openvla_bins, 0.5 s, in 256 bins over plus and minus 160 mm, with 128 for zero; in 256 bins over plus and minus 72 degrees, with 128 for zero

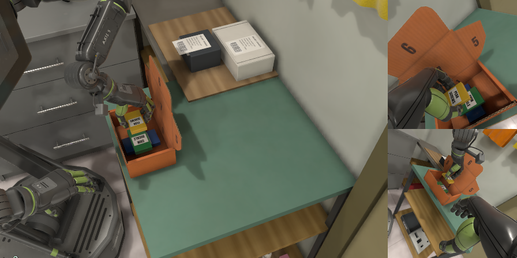R -291 159 950, 14 49 86, 60 -73 32, 70, tips 15 4 125, 21 89 126, 4 89 125, -13 90 122, -27 91 109. L -161 -23 1136, 1 63 77, -93 28 -22, 42, tips 16 -19 125, 20 -73 126, 5 -77 124, -13 -73 121, -28 -74 110. Base. Camera 1728, -1 -64 -77

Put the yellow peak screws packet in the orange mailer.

128 127 128 128 128 128 186 128 128 128 128 128 128 128 128 128 128 128 128 128 128 128 128 130 129 128 128 128 72 127 129 127 128 128 128 128 128 128 128 128 128 128 128 128 128 128 128
